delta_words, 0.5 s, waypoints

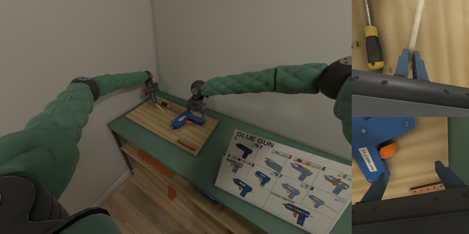R 125 554 639, 0 100 -1, 79 -1 -61, 94. L -165 600 881, 29 86 -41, -82 0 -57, 10. Base. Head 20 40. Camera 1479, 0 65 76, 100 0 0

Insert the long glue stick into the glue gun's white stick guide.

R left 102 down 47 away 63 cw 3 close 3 L right 0 close 10
